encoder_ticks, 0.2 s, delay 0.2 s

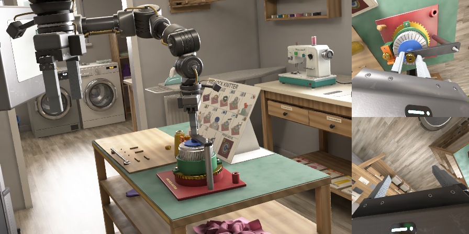R joints -15 128 14 116 -68 30 131, 396 -494 427, 0 0 -100, 0 100 0, 110. L joints 92 15 -111 78 -70 6 -29, 581 154 182, 0 0 -100, -5 -100 0, 32. Torso joints 915. Base. Camera 676 -1294 557, -10 97 -22, 99 8 -10
1874,3506,2202,3363,1278,2392,3544,110,3097,2217,782,2938,1249,2120,1723,32,915,0,0,2048

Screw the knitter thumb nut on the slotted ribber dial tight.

1874,3506,2202,3363,1278,2392,3544,110,3095,2217,785,2939,1246,2116,2355,32,914,0,0,2048
